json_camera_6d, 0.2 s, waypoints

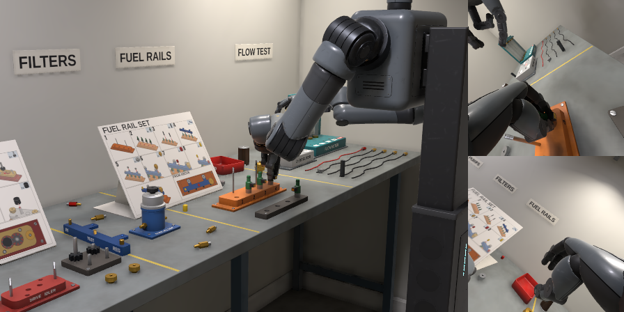R 182 -130 2056, -57 71 43, -70 -68 19, 40, tips 17 18 123, 26 75 125, 6 75 125, -13 40 67. L 129 68 1961, -3 96 28, -34 26 -91, 8, tips 16 -34 123, 24 -57 124, 6 -60 125, -13 -42 56. Base. Camera 544, 0 -98 -21
{"right": {"position": [0.182, -0.130, 2.056], "rotation": [-0.429, 0.191, -0.883, -0.704, -0.683, 0.194], "gripper": 0.040, "thumb": [0.017, 0.018, 0.123], "index": [0.026, 0.075, 0.125], "middle": [0.006, 0.075, 0.125], "ring": [-0.013, 0.040, 0.067]}, "left": {"position": [0.129, 0.068, 1.961], "rotation": [0.941, 0.121, -0.316, -0.338, 0.256, -0.906], "gripper": 0.008, "thumb": [0.016, -0.034, 0.123], "index": [0.024, -0.057, 0.124], "middle": [0.006, -0.060, 0.125], "ring": [-0.013, -0.042, 0.056]}, "base": [0.000, 0.000, 0.000]}

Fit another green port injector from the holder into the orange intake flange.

{"right": {"position": [0.182, -0.129, 2.057], "rotation": [-0.429, 0.191, -0.883, -0.705, -0.682, 0.195], "gripper": 0.040, "thumb": [0.017, 0.019, 0.123], "index": [0.026, 0.075, 0.125], "middle": [0.006, 0.075, 0.125], "ring": [-0.013, 0.040, 0.067]}, "left": {"position": [0.128, 0.066, 1.961], "rotation": [0.941, 0.122, -0.316, -0.337, 0.257, -0.906], "gripper": 0.000, "thumb": [0.024, -0.077, 0.097], "index": [0.022, -0.035, 0.113], "middle": [0.006, -0.036, 0.111], "ring": [-0.013, -0.042, 0.056]}, "base": [0.000, 0.000, 0.000]}
